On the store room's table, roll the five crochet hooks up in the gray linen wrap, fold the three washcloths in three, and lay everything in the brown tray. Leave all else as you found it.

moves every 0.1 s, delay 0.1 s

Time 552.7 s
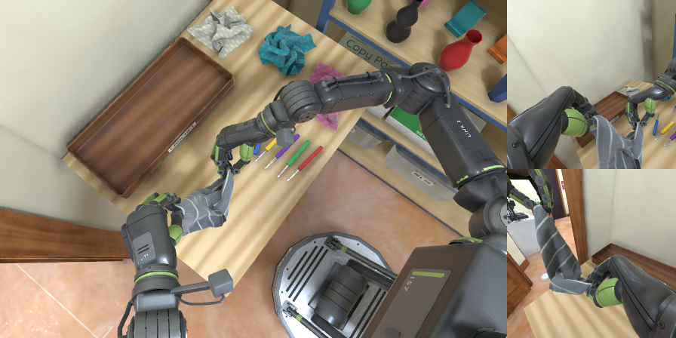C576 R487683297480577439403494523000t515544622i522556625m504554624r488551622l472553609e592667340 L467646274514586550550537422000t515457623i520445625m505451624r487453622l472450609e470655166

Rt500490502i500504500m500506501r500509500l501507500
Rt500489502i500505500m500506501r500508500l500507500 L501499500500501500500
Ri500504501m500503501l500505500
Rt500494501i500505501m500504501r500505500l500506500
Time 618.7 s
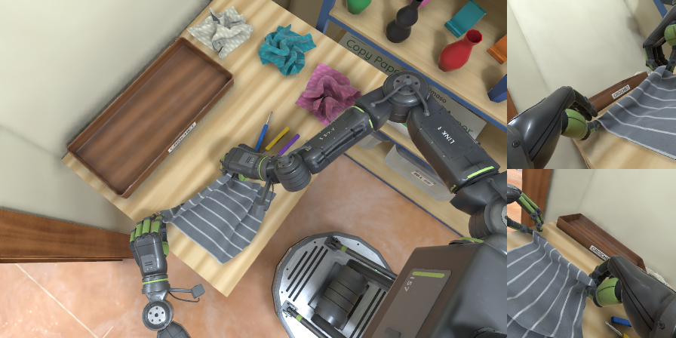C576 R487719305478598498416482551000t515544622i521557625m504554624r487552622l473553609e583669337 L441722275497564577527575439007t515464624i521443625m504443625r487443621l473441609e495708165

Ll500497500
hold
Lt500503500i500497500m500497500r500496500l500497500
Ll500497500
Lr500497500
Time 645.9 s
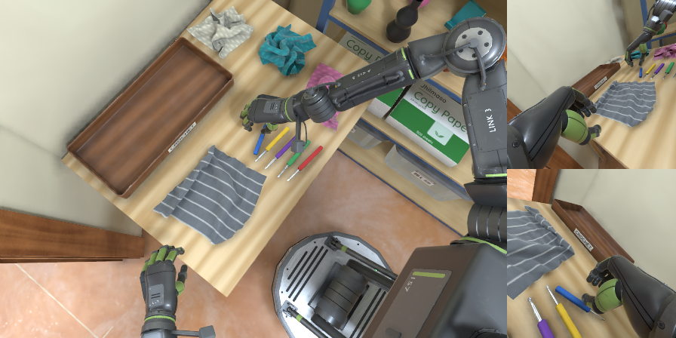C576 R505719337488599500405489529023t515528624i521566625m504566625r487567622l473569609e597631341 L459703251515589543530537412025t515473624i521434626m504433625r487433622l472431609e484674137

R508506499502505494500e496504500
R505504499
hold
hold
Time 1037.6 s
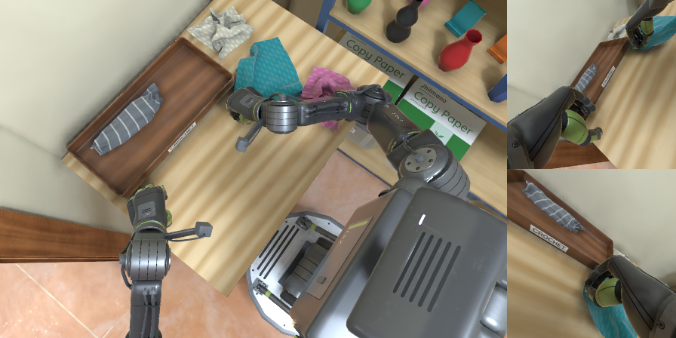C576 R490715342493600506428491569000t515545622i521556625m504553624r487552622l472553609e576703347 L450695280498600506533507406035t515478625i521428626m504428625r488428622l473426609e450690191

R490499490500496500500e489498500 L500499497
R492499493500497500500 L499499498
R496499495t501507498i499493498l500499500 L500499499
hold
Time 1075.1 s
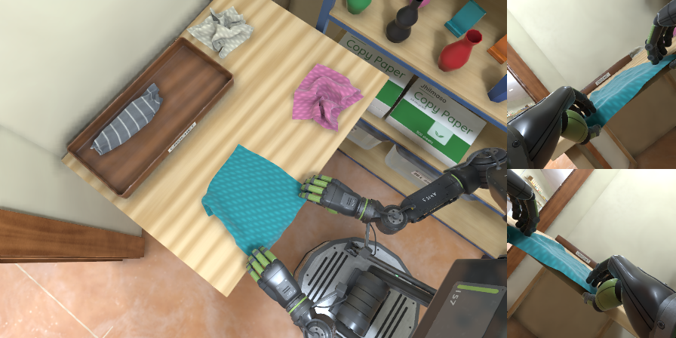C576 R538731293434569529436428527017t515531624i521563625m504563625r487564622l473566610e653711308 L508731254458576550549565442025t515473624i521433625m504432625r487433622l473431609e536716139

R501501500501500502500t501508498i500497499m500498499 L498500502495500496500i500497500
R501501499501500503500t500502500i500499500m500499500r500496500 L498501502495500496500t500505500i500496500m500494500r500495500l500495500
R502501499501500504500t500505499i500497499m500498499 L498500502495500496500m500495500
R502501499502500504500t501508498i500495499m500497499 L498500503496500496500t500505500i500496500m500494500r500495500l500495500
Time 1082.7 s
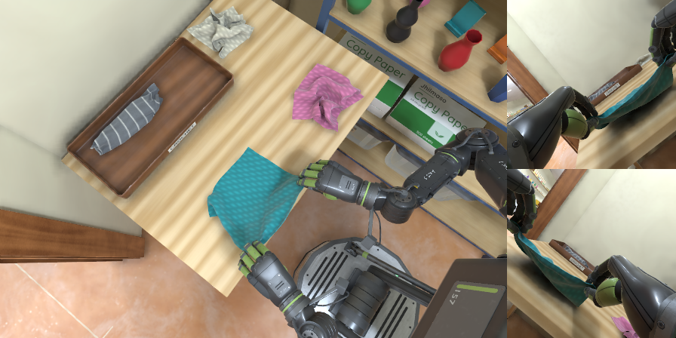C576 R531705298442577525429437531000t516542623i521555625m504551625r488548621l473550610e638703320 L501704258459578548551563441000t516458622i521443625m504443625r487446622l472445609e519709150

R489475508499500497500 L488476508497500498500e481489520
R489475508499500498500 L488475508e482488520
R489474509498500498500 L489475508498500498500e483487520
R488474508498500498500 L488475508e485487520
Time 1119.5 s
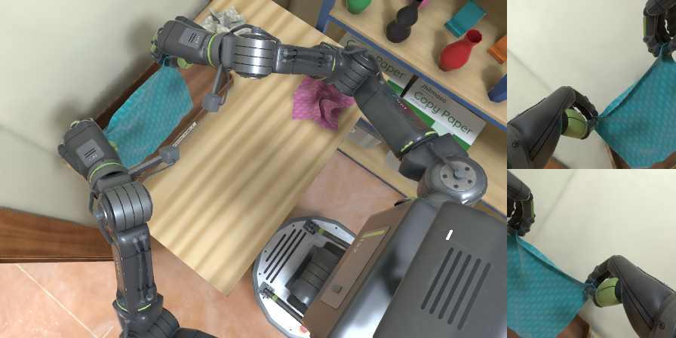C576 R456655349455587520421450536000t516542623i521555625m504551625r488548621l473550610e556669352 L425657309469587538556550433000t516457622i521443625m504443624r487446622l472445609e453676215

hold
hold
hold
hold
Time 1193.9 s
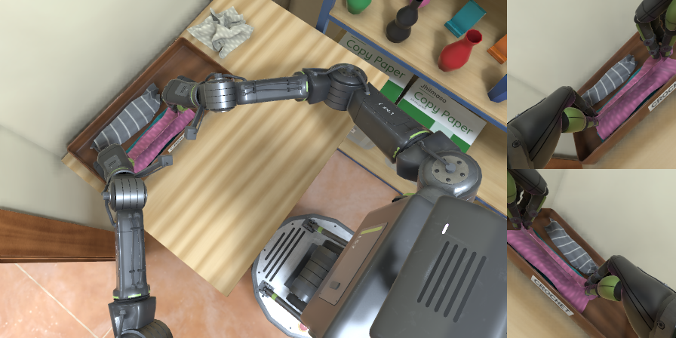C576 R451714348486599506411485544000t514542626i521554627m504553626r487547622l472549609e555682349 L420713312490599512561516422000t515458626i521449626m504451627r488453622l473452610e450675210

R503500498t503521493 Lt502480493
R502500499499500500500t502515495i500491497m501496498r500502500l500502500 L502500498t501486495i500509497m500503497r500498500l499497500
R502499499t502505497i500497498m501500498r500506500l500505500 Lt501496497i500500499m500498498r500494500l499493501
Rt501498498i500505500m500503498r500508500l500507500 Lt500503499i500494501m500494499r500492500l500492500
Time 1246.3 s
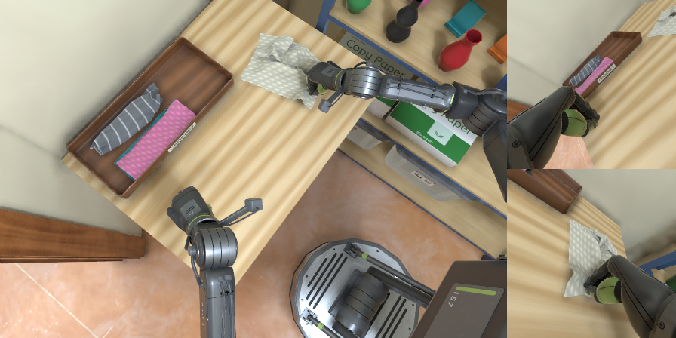C576 R546728369499600501438498578000t514546623i522551626m504549625r487547622l473549609e638680332 L470695280498600503562503422000t512458624i522452625m504449625r488449622l472447609e492665184

R511499488500499500500
R509499489
R508499490500499500500
R507499491
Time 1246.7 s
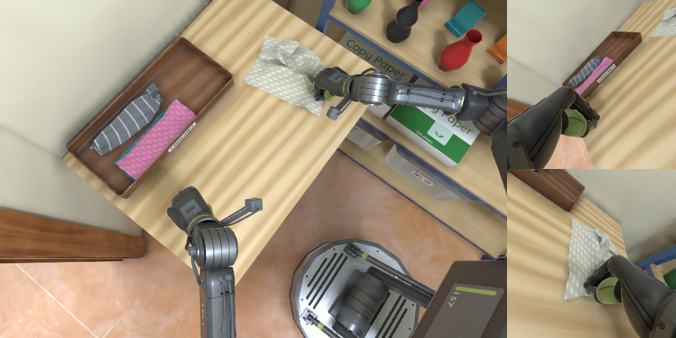C576 R551728364499600502437498577000t514546623i522551626m504549625r487547622l473549609e643679332 L470695280498600503562503422000t512459624i522452625m504449625r488449622l472447609e492665184

R506499492500499500500
R505499493
R504499494500499500500
R503499496500499500500
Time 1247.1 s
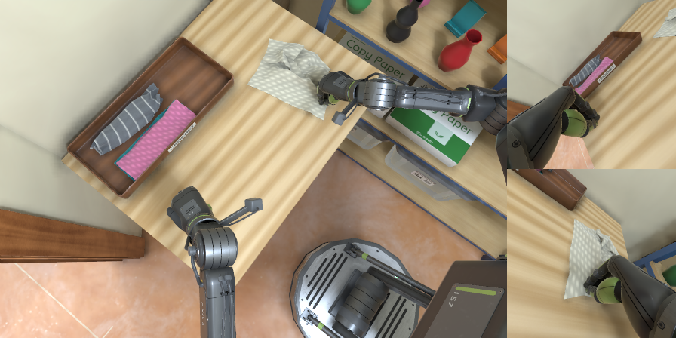C576 R553728361499600501436498576000t514546623i522551626m504549625r487547622l473549609e647679332 L470695280498600503562503422000t512459624i522452625m504449625r488449622l472447609e492665184

R502498496500499500500 Lt501496499
R501496497500499500500
R500494498500499500500
R499490499500498500500 Lt501497499
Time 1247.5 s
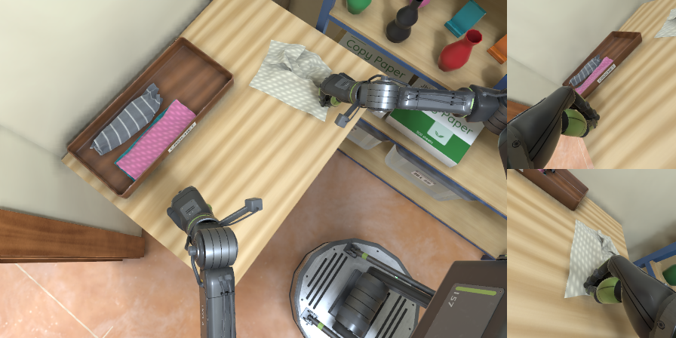C576 R554727360499600501435498576000t514546623i522551626m504549625r487547622l473549609e648678332 L470695280498600503562503422000t512458624i522452625m504449625r488449622l472447609e492665184

R499488498
R496485499501498500500
R492483500501497500500t502503499i499496498m501500499r500504500l500504500
R485481502500496501500t501499500i499499499m500501500
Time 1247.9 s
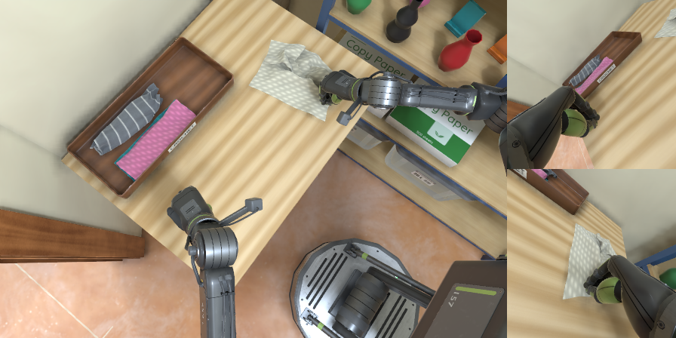C576 R553723360499600502433498574000t514546623i522551626m504549625r487547622l473549609e647677332 L470695280498600503562503422000t512459624i522452625m504449625r488449622l472447609e492665184

R480481504500496501500
R478483504501496500500t501501499i500497499
R479488504501496500500t501502499
R481494504501496501500
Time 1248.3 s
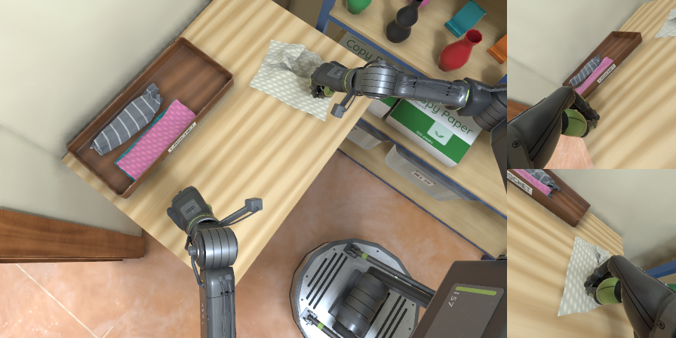C576 R545716362498600502428497570000t514544624i522553626m504550625r487551622l473553609e640677333 L470695280498600503562503422000t512459624i522452625m504449625r488449622l472447609e492665184

R483498505501497501500
R484502505500497500500
R485505505500497500500
R485508504500497500500
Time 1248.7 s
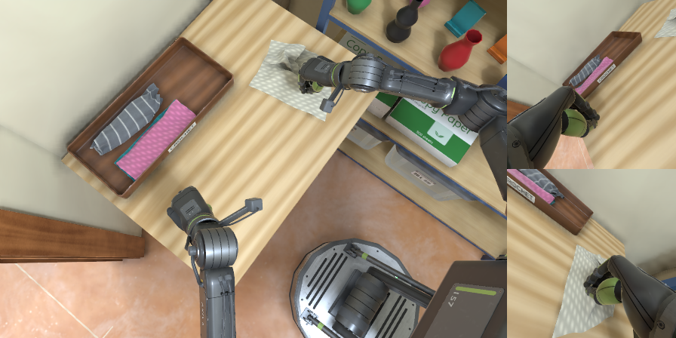C576 R537715364498600502425497566000t514544623i522552626m504550625r487551622l473553609e632678333 L470695280498600503562503422000t512459624i522452625m504449625r488449622l472447609e492665184

R487510504501497500500 Lt501496499
R492507503t500501499
hold
R500499499i499498499m500499499 Lt501497499
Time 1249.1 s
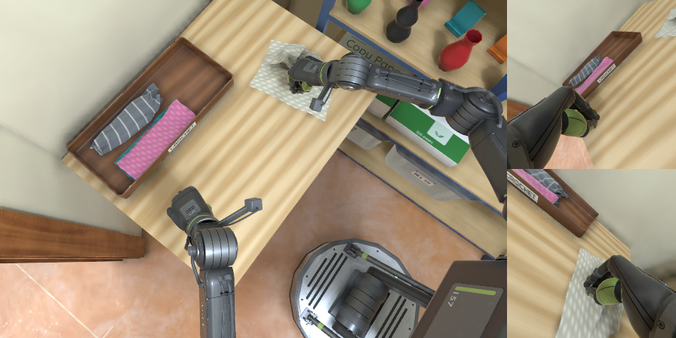C576 R532719366498600502422497563000t514544623i522552626m504550625r487551622l473553609e627679332 L470695280498600503562503422000t512458624i522452625m504449625r488449622l472447609e492665184

hold
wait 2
Ri500498500
hold
hold
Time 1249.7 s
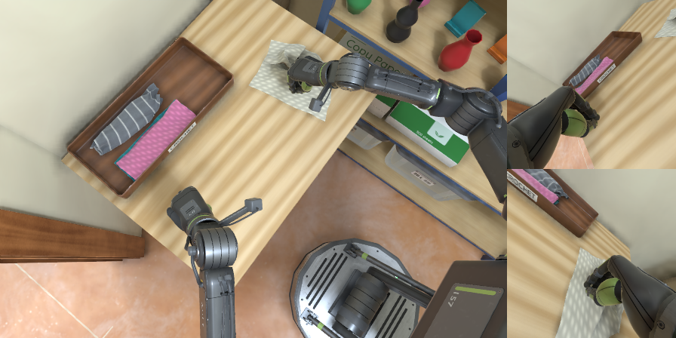C576 R532720367498600503422497563000t514544623i522552626m503550625r487551622l473553609e627679332 L470695280498600503562503422000t512459624i522452625m504449625r488449622l472447609e492665184

hold
hold
hold
Rm501499500
hold
hold
hold
hold
Lt501496499
hold
hold
Lt501497499
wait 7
Rm499500500
hold
hold
hold
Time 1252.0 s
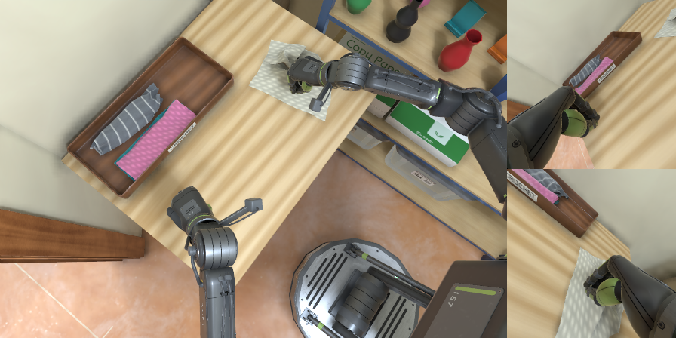C576 R532720367498600503422497563000t514544623i522552626m504550625r487551622l473553609e627679332 L470695280498600503562503422000t512459624i522452625m504449625r488449622l472447609e492665184

hold
hold
Rm501499500
hold
hold
Lt501496499
hold
hold
Lt501497499
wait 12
Lt501496499
hold
hold
Lt501497499
hold
hold
hold
hold
hold
Ri499498499
hold
hold
Ri500498499
hold
hold
Lt501496499
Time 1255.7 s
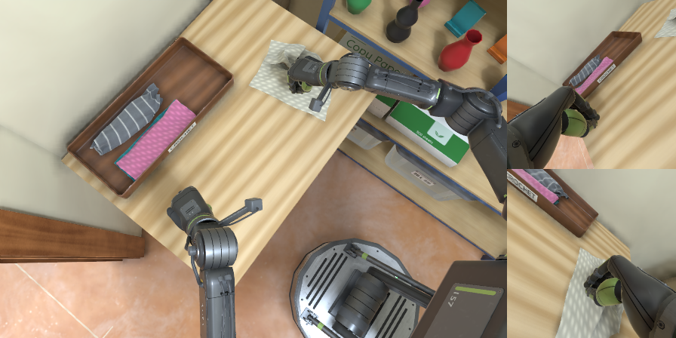C576 R532720367498600503422497563000t514543623i522552626m504550626r487551622l473553609e627679332 L470695280498600503562503422000t512458624i522452625m504449625r488449622l472447609e492665184

hold
R500500499
R497504499 L500499497t501497499
R495507499499500500500 L500499496
R495508498499500499500t501501499 L500499496
R496507498 L500499496
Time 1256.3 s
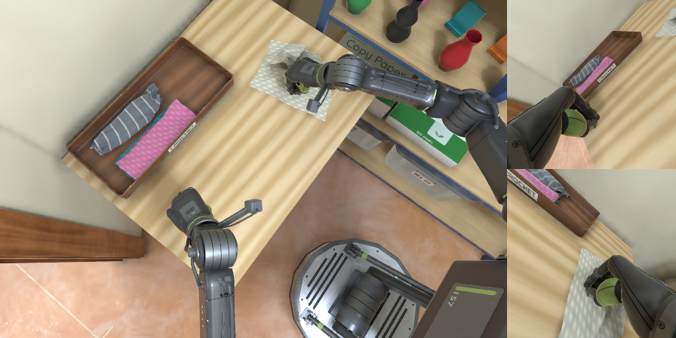C576 R530723366498600501422498563000t514543623i522552626m504550626r487551622l473553609e624680332 L470695280498600503562503422000t512458624i522452625m504449625r488449622l472447609e492665184

R498507499 L499499495
R499507499 L499499494i500498500
R500506499500500500500e498499500 L499499494
R500505499 L499499494
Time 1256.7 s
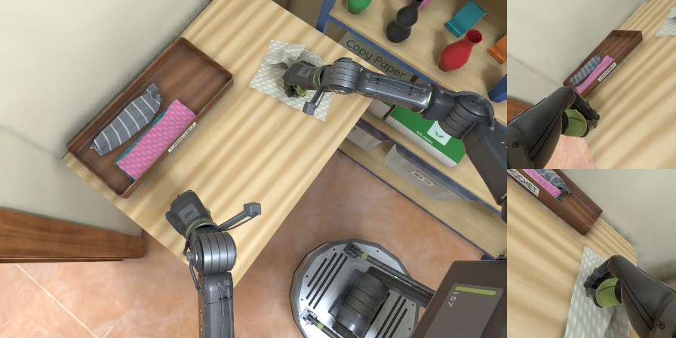C576 R529726366499600501422498563000t514543623i522552626m504549625r487551622l473553609e623681331 L470695278498600503562504422000t512459624i522452625m504449625r488449622l472447609e492665182

R501503500 L498498493
R500503498 L498498493
Rt500503499i499496499m500498499r500496500l500498500 L499499493
R499499498t501509497i499493498m500497498l500496500 L499499493
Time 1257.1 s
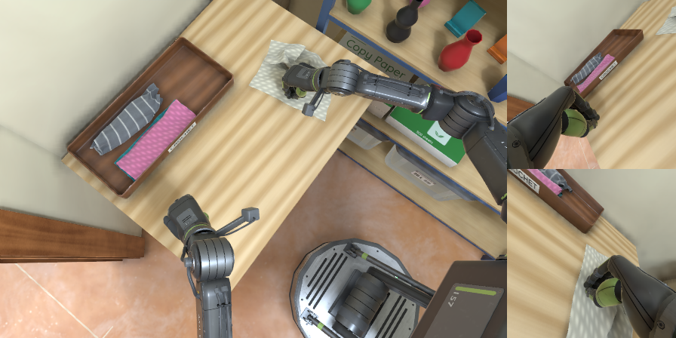C576 R529728366499600501422498563000t514543623i522552625m504549625r487551622l473553609e624681331 L469695276498600503562504422000t512459624i522452625m504449625r488449622l472447609e491665180

R499498497t502513496i499491497m500496498 L499499493
R499498495t502513496 L499499493500501500500
R499499494 L499499493
R498499493t502512496i498492497 L499499493
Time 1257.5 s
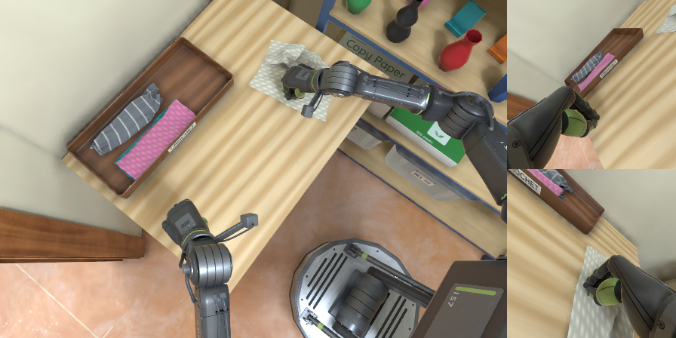C576 R529728365499600501422498563000t514545623i523551626m504549625r487547622l473549609e623682331 L468695273498600503561504421000t512459624i522452625m504449625r488449622l472447609e491665177

R498499492 L499499493
R497499491500499500500t502512496i497491496 L499499493
R497499489 L499499493
R497499488 L500499493
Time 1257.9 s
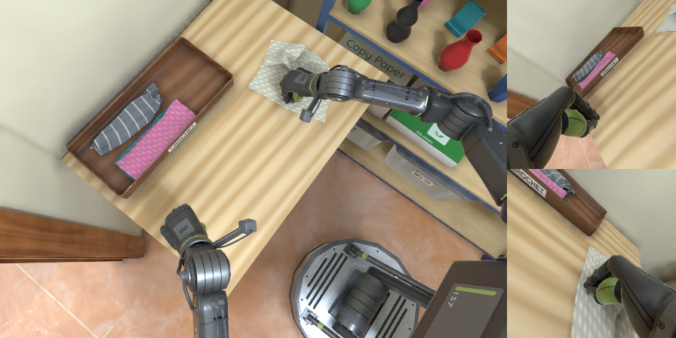C576 R527728362499600501422498562000t513546623i521552626m504549625r487547622l473549609e623682331 L467695270498600503561504421000t512459624i522452625m504449625r488449622l472447609e491666175

R496499488 L500499493
R495499488500499500500 L499499494501500501500
R495499487 L499499494
R496499487 L499499493
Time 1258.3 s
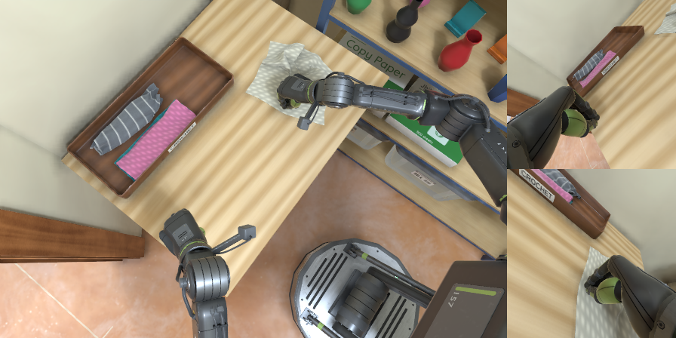C576 R525728357499600501421498562000t513546623i521552626m504550626r487547622l473549609e622683330 L467695268497600504561505421000t512459624i522452625m504449625r488449622l472447609e491666173

R496499486500499500500 L500499493500501500500
R495499487 L500499494
R495499487 L500499494
R495499487 L499499494
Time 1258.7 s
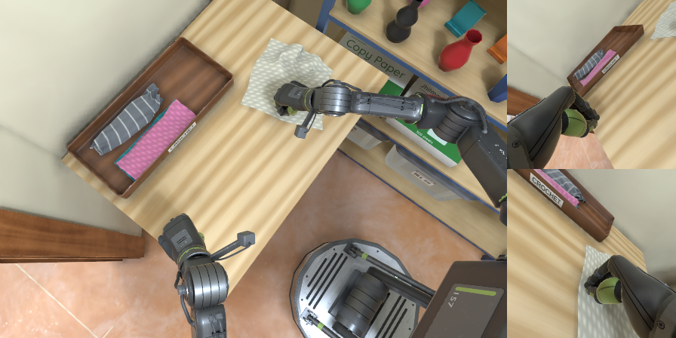C576 R523728351499600501421498561000t513546623i521552626m504550626r487547622l473549609e620684329 L467695266497600504561505421000t512459624i522452625m504449625r488449622l472447609e491666170

R495499487500499500500 L499499494501500500500
R495499488 L500499494
R495499489 L500499494
R495499489500499500500 L500499494500501500500
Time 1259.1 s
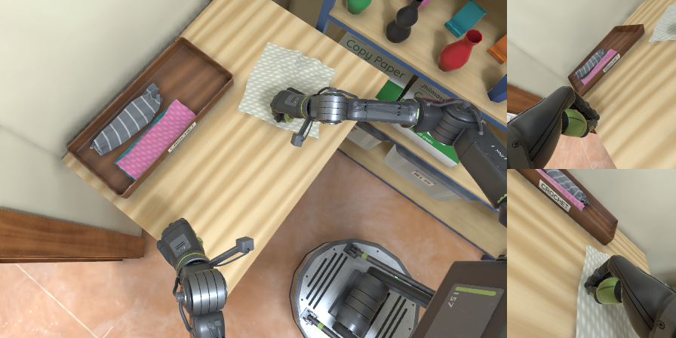C576 R521728347499600501420498560000t513546623i521552626m504550626r487547622l473549609e618685329 L466695264497600504561505421000t512459624i522452625m504449625r488449622l472447609e491666168

R494499489 L499499494
R494499489 L500499493i501497501
R494499489 L500499494
R495499488500499500500 L500499494501501501500i501497500
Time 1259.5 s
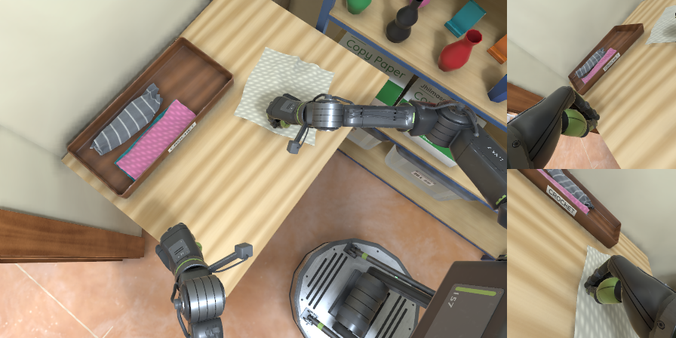C576 R518728342498600501420498560000t513546623i520552626m504550626r487547622l473549609e615686327 L466695261497600504560505420000t512458624i522451625m504449625r488449622l472447609e491666165

R495499488 L499498494
R494499489 L500498493t501497499i500499500
R494499489 L500498494
R494499488500499500500 L500499494
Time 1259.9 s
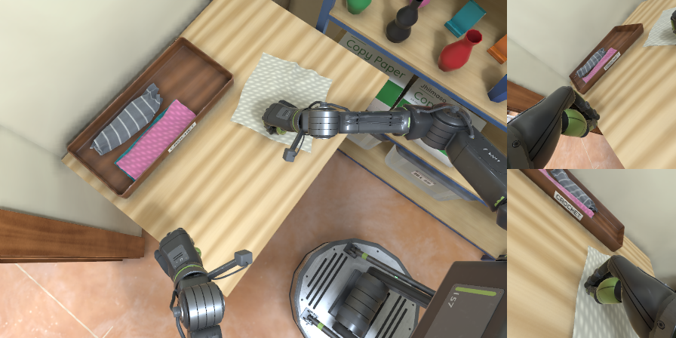C576 R515728337499600501419498559000t513546623i520552626m504550626r487547622l473549609e613687326 L465695259496600505559507420000t512458624i522452625m504449625r488449622l472447609e491667162

R494499488e492499498 L500499494
R494499488e492498498 L500499494500501500500
R493499487 L500499495
R493499487500499500500 L500499495501501501500
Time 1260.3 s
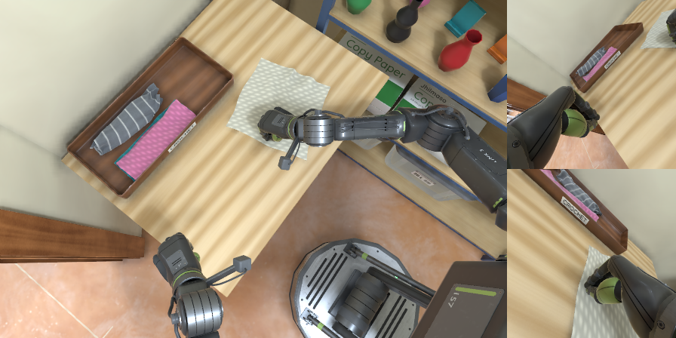C576 R512728332499600501419498558000t513546623i520552626m504550626r487547622l473549609e609687325 L465695256496600505558507419000t512458624i522452625m504449625r488449622l472447609e492666160

R493499488 L500499494
R494499488 L500499494
R493499488 L500499494500501500500
R493499488500499500500 L500499494
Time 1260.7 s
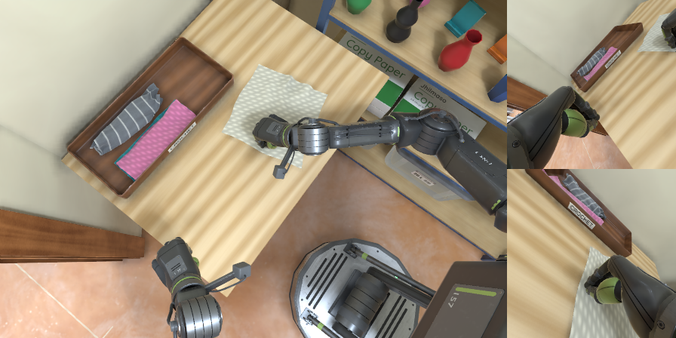C576 R509728327499600501418498558000t513546623i520552626m504550626r487547622l473549609e606687323 L464695254496600506558508419000t512458624i522452625m504449625r488449622l472447609e492667157

R493499488 L500499494
R493499488 L501499495
R492499487 L501498495501501500500
R493499487500499500500 L500498495
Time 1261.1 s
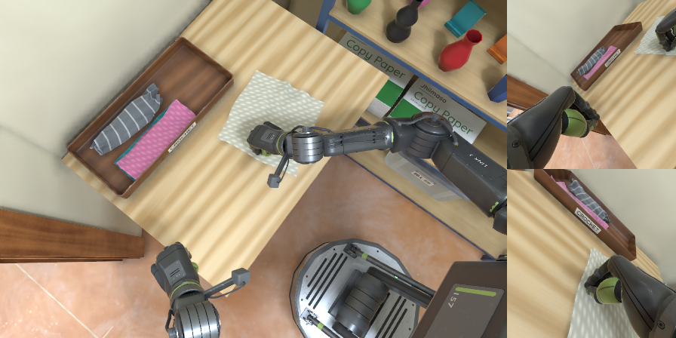C576 R506728322499600501418498557000t513546623i520552626m504550626r487547622l473549609e603688322 L464695252496600506557508418000t512458624i522452625m504449625r488449622l472447609e492667155

R493499487 L500499494500501501500
R494499490 L501499495
R496499494
hold
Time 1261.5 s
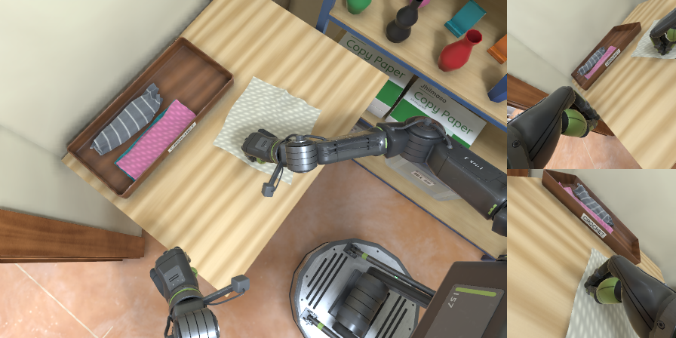C576 R502728318499600501417498556000t513546623i520552626m504550626r487547622l473549609e599688319 L463695250495600507556509418000t512458624i522452625m504449625r488449622l472447609e493666153

L501499500
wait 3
R502500501 L502499501
hold
hold
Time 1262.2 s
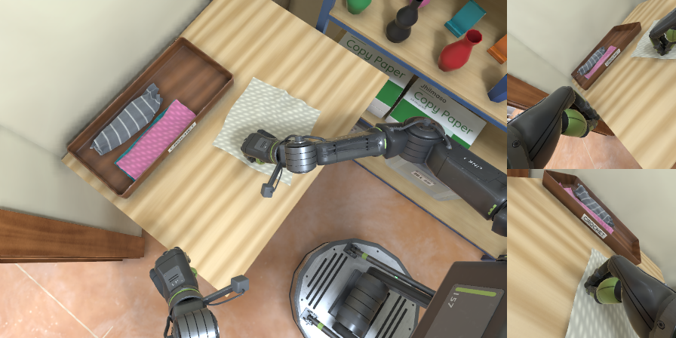C576 R502728318499600501417498556000t513546623i520552626m504550626r487547622l473549609e599689319 L463695250495600507556509418000t512458624i522452625m504449625r488449622l472447609e493666153

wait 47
Li501497501
hold
Li501497500
hold
Li500499500
Li500498500
Li500498500
hold
hold
hold
hold
hold
hold
hold
hold
hold
hold
hold
hold
hold
hold
hold
hold
hold
hold
hold
hold
Li501497500
hold
hold
hold
hold
hold
hold
hold
hold
hold
hold
hold
hold
hold
hold
R501500499 L501498499i500498500
R495500492 L500498496
R489500484 L498497492
